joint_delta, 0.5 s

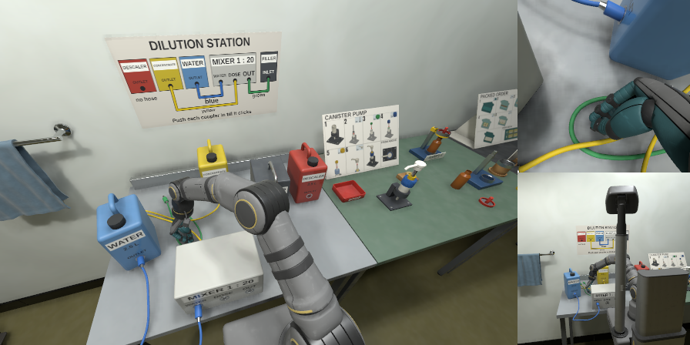R joints -13 47 24 77 -5 56 -43, 454 264 16, -22 -38 -90, 17 89 -42, 0, tips 13 35 104, 20 42 105, 6 42 105. Torso joints 497. Base. Camera 21 136 658, 73 -21 -65, -27 -96 0

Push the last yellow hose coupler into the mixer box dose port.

R572437507609515475450500t501507497i498494498m499497499 B500500500
